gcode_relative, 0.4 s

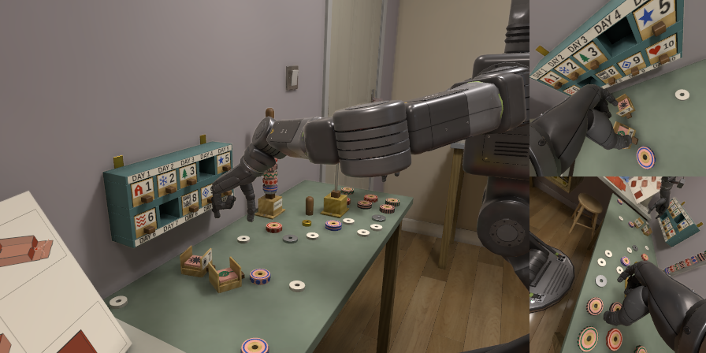R 301 -216 132, 0 0 -100, 26 97 -1, 45, tips 15 6 124, 15 88 125, 6 44 74, -10 40 66, -21 39 59. L 521 357 150, 3 -6 -100, -96 -29 -1, 45, tips 15 -6 124, 15 -87 125, 6 -44 74, -10 -40 66, -21 -39 60. Base. Camera 13 1037 499, 50 -81 -29, -85 -52 -1

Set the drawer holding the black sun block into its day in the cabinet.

T1 G91 G1 X-0.3 Y0.3 Z0.2 A0.0 B0.0 C0.0 S44.8
T2 G91 G1 X-0.2 Y22.1 Z-16.4 A5.6 B1.7 C-14.8 S45.0
